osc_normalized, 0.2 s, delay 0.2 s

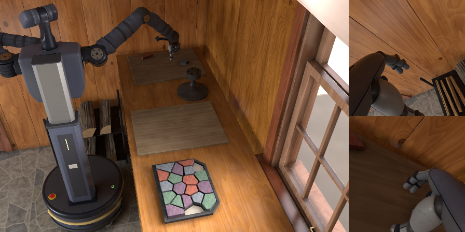R 433 -699 900, 0 1 -100, 97 -24 0, 69, tips 15 4 124, 23 88 125, 6 89 125, -10 40 66, -21 39 59. L 412 84 946, 0 0 -100, -99 -15 0, 85, tips 15 3 125, 24 -97 125, 6 -97 126, -10 -40 66, -21 -39 59. Base. Camera -1640 -288 2143, 75 -15 -64, -20 -98 0

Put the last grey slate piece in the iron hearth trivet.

[-0.008, -0.166, -0.035, 0.000, 0.000, 0.000, -0.44, 0.000, 0.000, 0.000, 0.000, 0.000, 0.000, 0.000, 0.000, 0.000, 0.000, 0.000, 0.000, 0.000, 0.000, 0.000, 0.000, 0.000, 0.000, 0.000, 0.000, 0.000, -0.78, 0.000, 0.000, 0.000, 0.000, 0.000, 0.000, 0.000, 0.000, 0.000, 0.000, 0.000, 0.000, 0.000, 0.000, 0.000, 0.000, 0.000, 0.000]
